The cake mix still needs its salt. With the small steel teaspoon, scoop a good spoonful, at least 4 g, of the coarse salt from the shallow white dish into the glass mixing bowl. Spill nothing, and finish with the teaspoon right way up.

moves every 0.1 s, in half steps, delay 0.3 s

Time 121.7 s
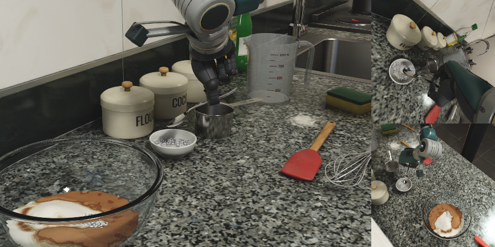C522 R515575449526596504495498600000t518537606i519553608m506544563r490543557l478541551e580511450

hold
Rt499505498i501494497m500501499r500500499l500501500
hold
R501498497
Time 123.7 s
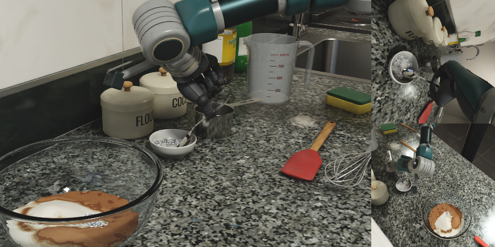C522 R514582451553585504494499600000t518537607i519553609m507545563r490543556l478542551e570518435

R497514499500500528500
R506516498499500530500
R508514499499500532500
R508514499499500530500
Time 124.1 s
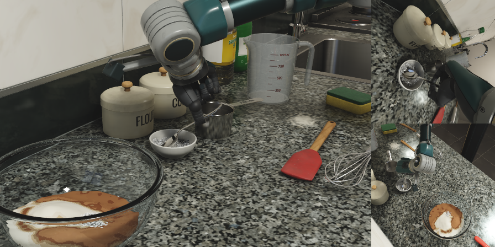C522 R509585451536593504494498600000t518537607i519553609m507545563r490543556l478542551e572516438

R507514497499500530500
R507512497499500530500
R509512497499500530500
R510512498499500532500
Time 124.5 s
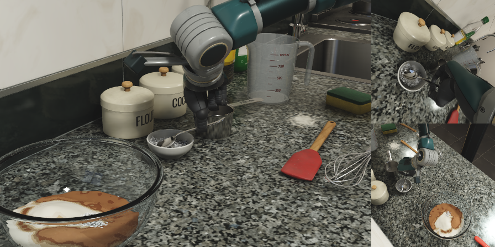C522 R509589451513599504495496600000t518537607i519553609m507545563r490543556l478542551e579516448

R511512500499498532500e533502530
R511510500497496533500t501504497i501496497m500499501r500500501l501499501e532498529
R513506501498496535500m500499502r500499502l501499502
R516502503499496537500
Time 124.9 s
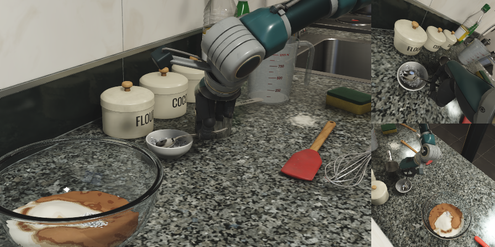C522 R509592451489599504495495600000t517537607i519553609m507545563r490543556l478542551e587517456

R516500503498494535500m500500502r500499502
R516494503497494531500
R513492501498496524500
R508492499499498515500
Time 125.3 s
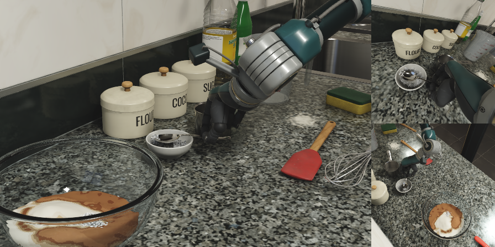C522 R511593452463593502493495600000t518537606i519553608m507544564r490542558l478541553e595517463

R504496499498498507500
hold
hold
hold
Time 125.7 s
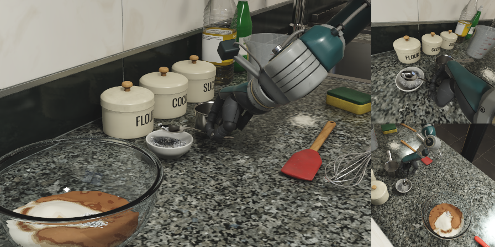C522 R512591452449586500491495599000t518537606i519553608m507545565r490542559l478541553e602518467

hold
hold
R501496497
hold
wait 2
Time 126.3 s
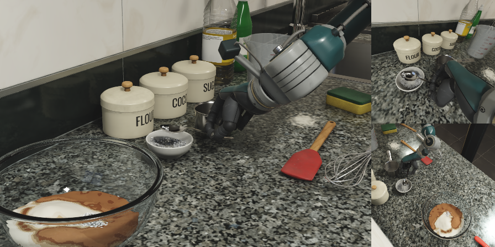C522 R512592452449586500491495599000t518537606i519553608m507545565r490542559l478541553e602518468

R502496499500498500500
R499492498498496501500
R499484496496492501500
R495476493496486501500
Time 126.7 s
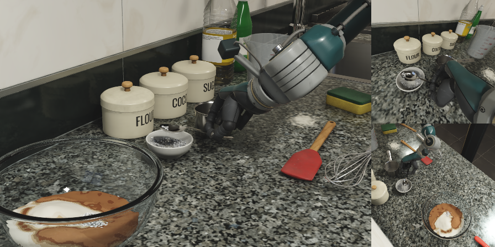C522 R512591452449586499490495599000t518537606i519553608m507545565r490542559l478541553e602518468

R491468486495480504500
R485464482495474504500
R479462474496468501500
R474460465498466501500
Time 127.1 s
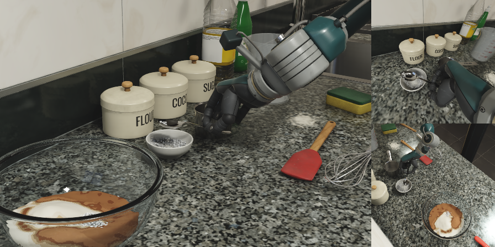C522 R510588451449586493483497598000t518537606i519553608m507545565r490542559l478541553e605517469

R470462454500464500500
R465466447502464499500
R461468440504464499500
R462472437505464496500
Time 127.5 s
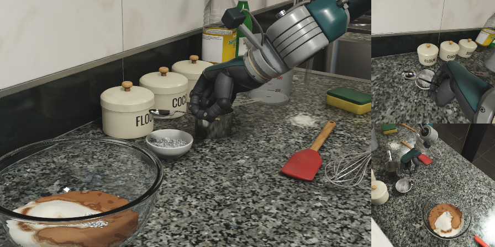C522 R505580445451585479460499592000t518537606i519553608m507545565r490542559l478541553e608515471

R461478436504466494500e460490479
R461480436507466495500
R460484434509466495500
R461488436511468494500
